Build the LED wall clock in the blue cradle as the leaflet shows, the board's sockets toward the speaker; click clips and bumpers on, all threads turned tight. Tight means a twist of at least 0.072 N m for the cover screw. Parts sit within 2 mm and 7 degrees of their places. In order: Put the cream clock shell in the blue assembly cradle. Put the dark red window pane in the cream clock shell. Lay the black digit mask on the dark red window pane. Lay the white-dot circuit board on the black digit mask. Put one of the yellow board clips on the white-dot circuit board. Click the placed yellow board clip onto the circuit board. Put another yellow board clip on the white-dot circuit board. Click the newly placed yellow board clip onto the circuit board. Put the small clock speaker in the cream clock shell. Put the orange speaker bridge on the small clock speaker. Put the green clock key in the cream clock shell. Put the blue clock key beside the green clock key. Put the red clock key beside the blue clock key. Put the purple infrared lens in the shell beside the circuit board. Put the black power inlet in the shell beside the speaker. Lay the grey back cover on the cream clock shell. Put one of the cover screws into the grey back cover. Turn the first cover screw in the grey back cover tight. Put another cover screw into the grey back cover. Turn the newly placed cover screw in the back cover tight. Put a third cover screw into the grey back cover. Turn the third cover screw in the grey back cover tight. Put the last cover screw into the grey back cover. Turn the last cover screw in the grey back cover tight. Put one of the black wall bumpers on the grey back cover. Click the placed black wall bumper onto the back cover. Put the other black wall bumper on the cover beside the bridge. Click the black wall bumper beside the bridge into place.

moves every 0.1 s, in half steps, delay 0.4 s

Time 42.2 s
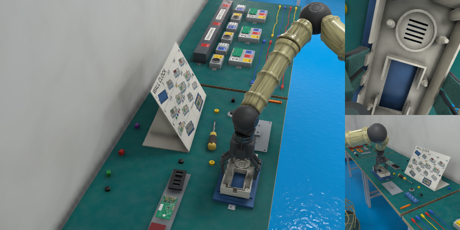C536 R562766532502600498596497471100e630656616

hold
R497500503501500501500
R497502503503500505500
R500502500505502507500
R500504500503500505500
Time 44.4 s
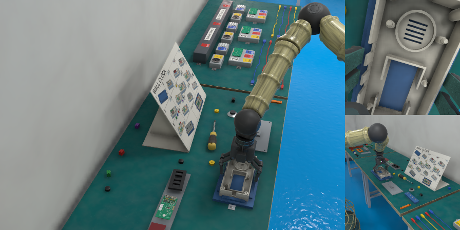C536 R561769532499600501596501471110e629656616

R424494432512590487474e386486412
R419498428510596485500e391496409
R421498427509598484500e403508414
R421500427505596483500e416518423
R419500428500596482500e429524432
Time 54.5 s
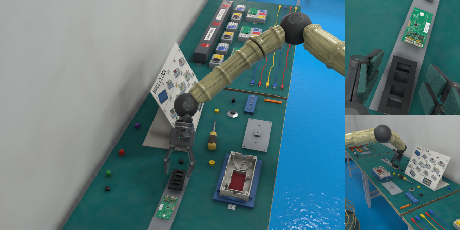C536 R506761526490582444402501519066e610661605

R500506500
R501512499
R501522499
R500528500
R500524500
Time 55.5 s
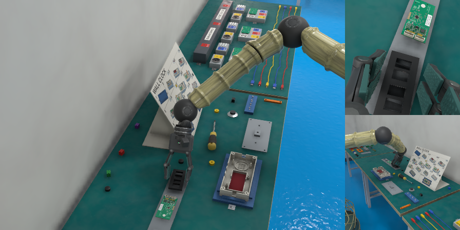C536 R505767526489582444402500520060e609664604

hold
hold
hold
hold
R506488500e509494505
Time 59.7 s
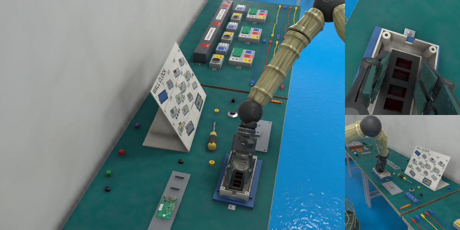C536 R559765523483581444404500529048e641645618

R501506499
R500506500500500500510
R499504499500500500506
hold
hold
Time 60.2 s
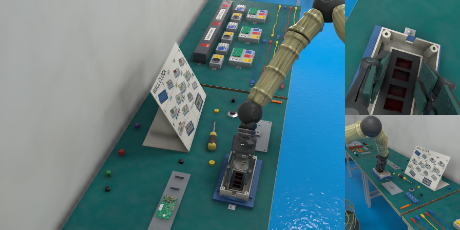C536 R559766523483581444404500529048e641645618

hold
hold
R500486500
R500470500
R500462497
R494464495501500499512
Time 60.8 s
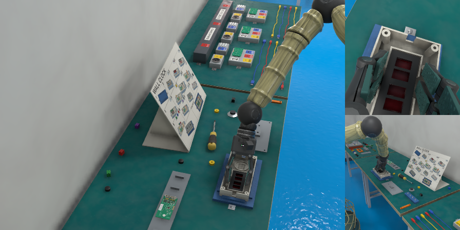C536 R559766523483581444404500529054e640645618

R469478486504500498500e473482482
R442494472507500498500e436484464
R413500457510500498500e399478439
R391500445512500495500e379474419
R380500442514500496500e377480409
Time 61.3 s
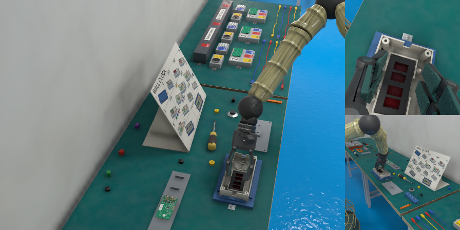C536 R558759523483582445404500529060e642641617

R376500441514500496500e382484401
R378498442514500496500e391492400
R379500440515500498500e399502400
R383508444515502498500e406512401
R392514450513502498500
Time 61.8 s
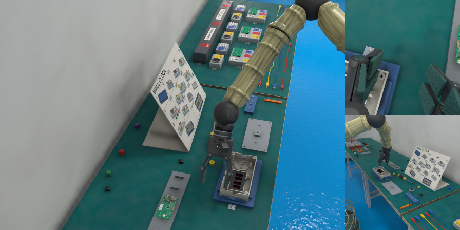C536 R534759511487587453404501529066e616636600

R418516462510500498500
R449514476507500501500
R475506491
hold
hold
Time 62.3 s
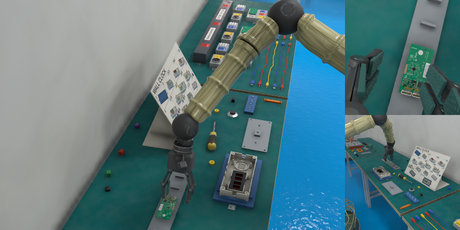C536 R502760496491593465404501529066e589638573

hold
R501506501500500500494
R500512503
R500522503
R501528501e493518502
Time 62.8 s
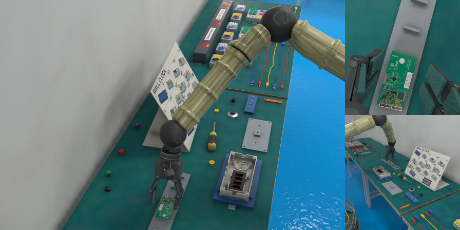C536 R495762493490594467404500529066e584640567

R501524501e495518503
R500516500e496512502
hold
hold
R500500500
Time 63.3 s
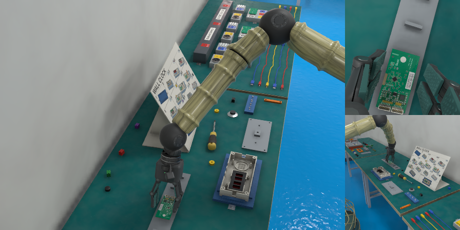C536 R495767493491594467404500529060e583643567

R500500500500500500479
hold
hold
hold
hold
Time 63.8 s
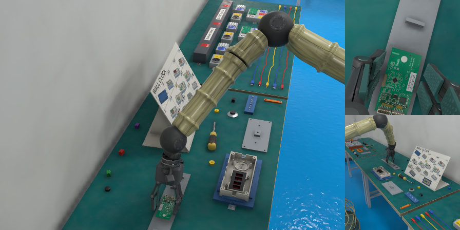C536 R495769493490594467404500529060e582644567

hold
R506486502
R516472506
R542458519
R570452530e553444539
R596464543e567444551
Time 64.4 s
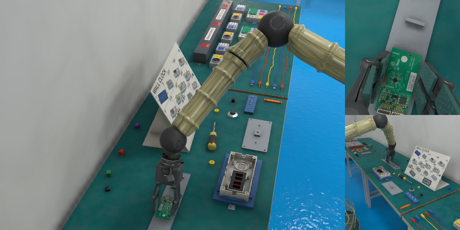C536 R496769493491594467404500529048e582644567

R613484550e570450554
R619498553500500497500e573456554
R619500553e572460548
R619500553e575462548
R618500551e576464544
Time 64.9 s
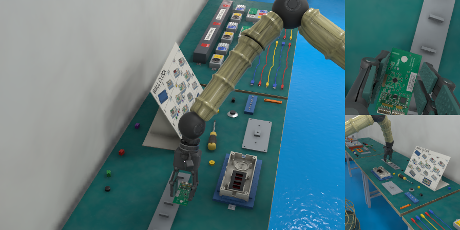C536 R513759501490594468404499529048e594632574

R612502549e575468540
R599504545e567474536
R571506531e545484524
R542510519e522494511
R519510509e507500504
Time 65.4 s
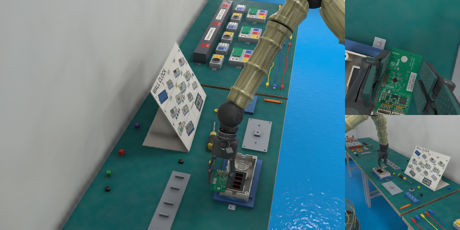C536 R545759516490594467404500529048e614620588

hold
hold
hold
R499508501494500495500
R499516501489500488500
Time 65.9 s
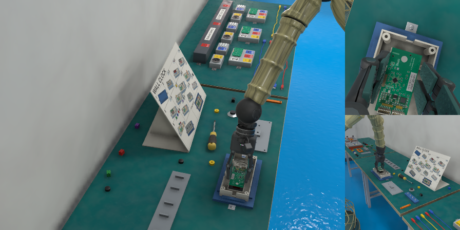C536 R559760522491594467404501529048e625616593

R500518503490500491500
R499512501496500496500
R500506497499500499500
R500506497
R500504503
R502502504503500500500
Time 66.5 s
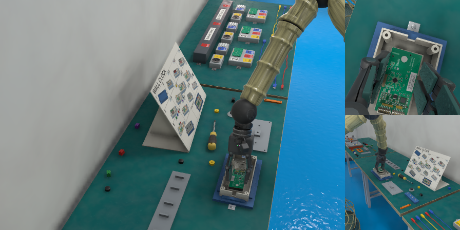C536 R558763522496592462405508529048e626625600

R501502501506500500500
R500502500507500498500
R497502500
R497502500503500503500
R500502500503500508500e496484486
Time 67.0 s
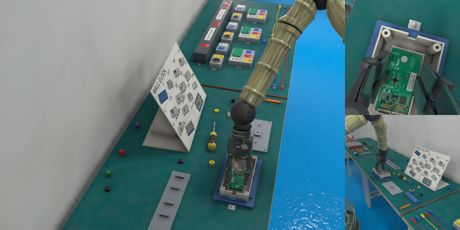C536 R558764523497592462405508529048e625626600

R501500499505500512500
R501500499
R501500499
hold
hold
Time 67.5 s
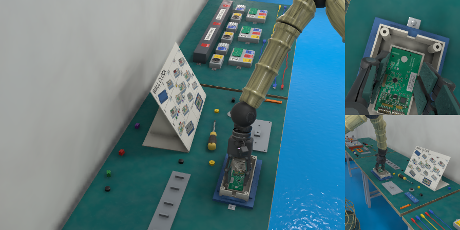C536 R558765522496594465405507529048e622622596

R501500499500500500510
R500500500500500500506
R500500500
hold
hold
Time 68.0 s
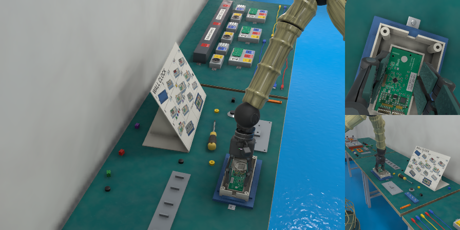C536 R558765522491594467404502529048e622619594

hold
Re505508510
Re513522525
Re516536536
Re519542541
Re516530530
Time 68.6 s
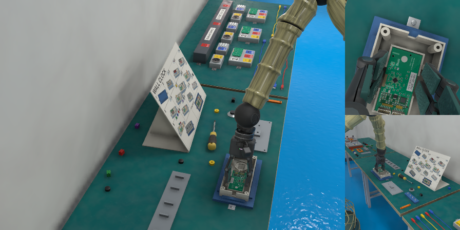C536 R558765522491594467404502529054e622620594

hold
hold
R501486499
R500474503e519490506
R499468513503504500500e526486507
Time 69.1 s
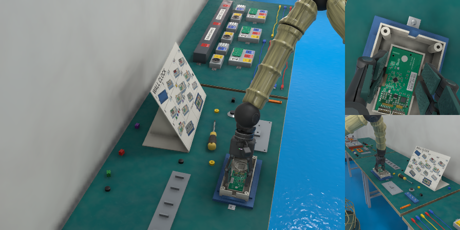C536 R558765522491594467404502529054e626627602

R499472528504508498484e529482507
R498482562508516497500e533474502
R496494595512524495500e533470500
R495500616517530493500e531472498
R495500629518532492500e528472496
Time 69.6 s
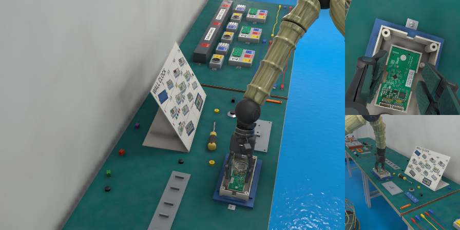C536 R558762523491594467404501530054e629626603

R495500632518534489500e524476494
R495500632518534489500e515478492
R494500634516534488500e507486493
R494500634518534486500e500492494
R495500632516534485500e494498495
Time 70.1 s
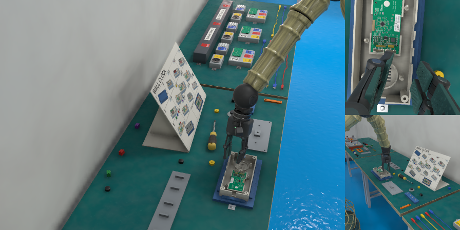C536 R557759549490598481414501551038e639619604

R495500632516534485500e489502498
R495500632515534484500e483508498
R495500632513534482500e477514498
R496502633513532482500e472524502
R496506631510532482500e466532505
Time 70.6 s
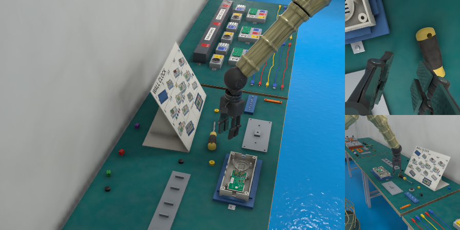C536 R556759582497600496432501573038e642617603

R496522625510532482500e456548507
R497534615509530484500e452560508
R498532587506522487500e462550506
R497518554504514493500
R497504524
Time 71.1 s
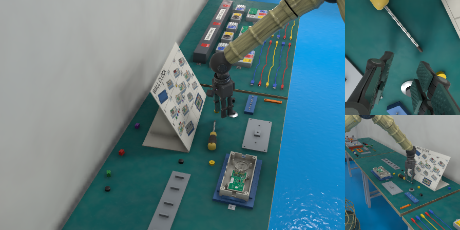C536 R555759621515599505461501592038e636623605

hold
hold
R500500497501500499500
hold
hold
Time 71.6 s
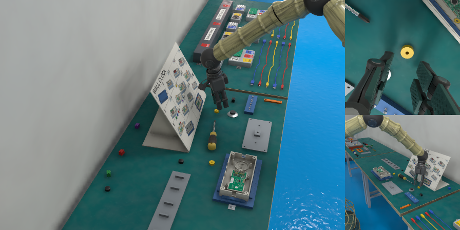C536 R554765641525597505478501598038e629634607

hold
hold
R497504500500500500494
R496512499
R496520499
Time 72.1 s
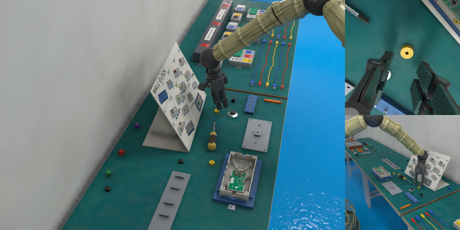C536 R554765641526596506478500598038e628634606

R497526500
R499522499
R499514499
hold
R501502499
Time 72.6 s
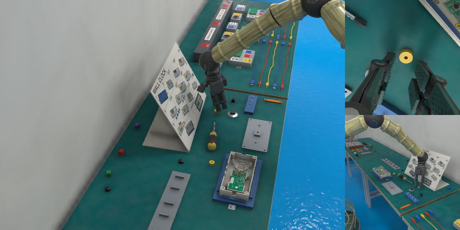C536 R553768641526596506478500598032e626635606

R501500499500500500480
hold
hold
hold
hold
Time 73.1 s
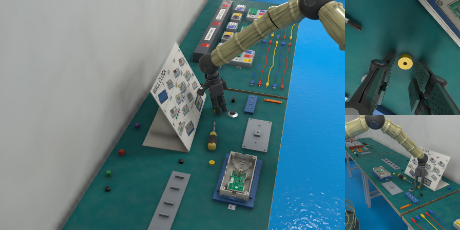C536 R553771641526596506478500598032e625637606

R500498500500500500491
hold
hold
hold
hold
hold
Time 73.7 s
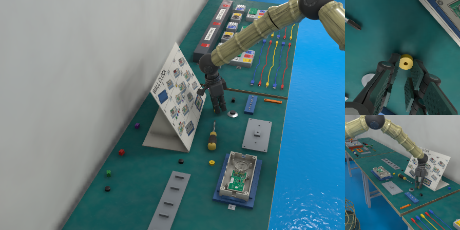C536 R553771641526596506478500598019e625638607

R500498497
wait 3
R501488493500496500500e511492502
R502472483501488501500
R505452456501470501500
R508440424500450500500e530430478
R512450396500432500500e530430476
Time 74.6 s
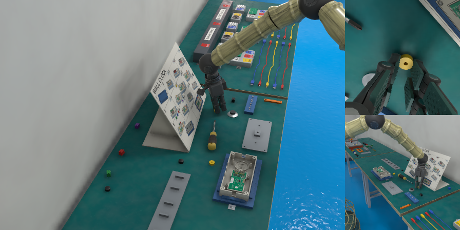C536 R553771641526596506478500597019e625637606

R513470380499420499500e522436472
R514488373499416499500e512446471
R514498373499414499500e508456473
R514500373500414500500e503462473
R512498372500414500500e500466473
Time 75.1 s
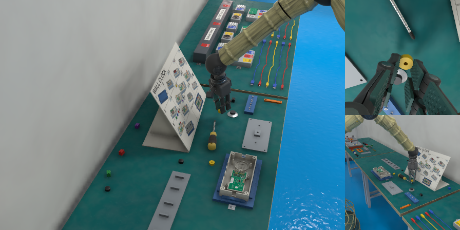C536 R556759622520597517438499579019e631623602

R512500372499414499500e497470473
R515502372499414499500e494476473
R515500372499414499500e491480474
R514498373499414499500e486482474
R512500372499416499500e480486474
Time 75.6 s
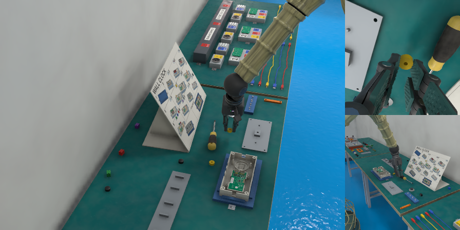C536 R560758588502596527400499508019e632610594

R512502372499416499500e476490473
R513502377499418499500e474492472
R512502387500426500500
R509504417499444501500
R506506449497466500500
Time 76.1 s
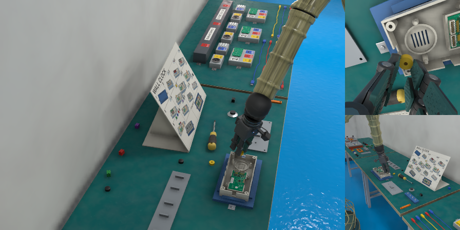C536 R564758553483597520426501433019e628604585

R502506477499484499500
hold
hold
hold
hold
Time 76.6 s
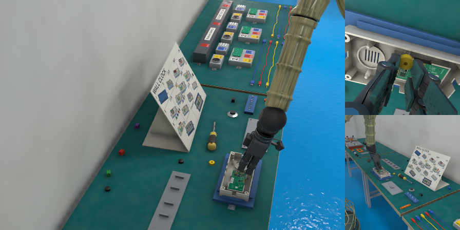C536 R567759530476597508470500405019e622603578

hold
hold
R499500501
hold
hold
hold
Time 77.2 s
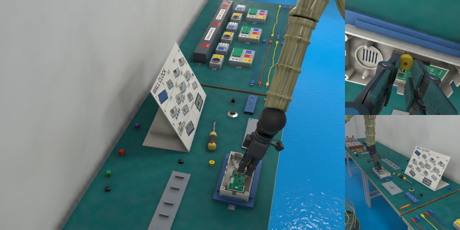C536 R567760530476597508470501405019e621603578

R500506500499500501500
R500514500
R499514501
R500510500
R501508499
R501506499
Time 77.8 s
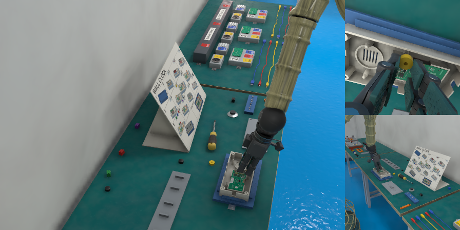C536 R567760530476597508470500405019e621604578

R500506500
R500506500
hold
hold
R500500500501500501510
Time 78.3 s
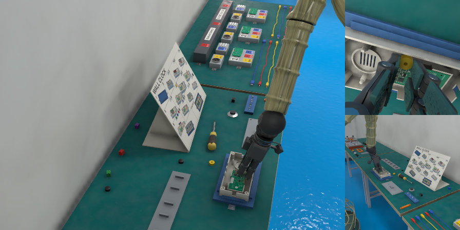C536 R567763531475597507470500405019e619607580

R500500500501500501507
R500500500500500500500
hold
hold
R496496499
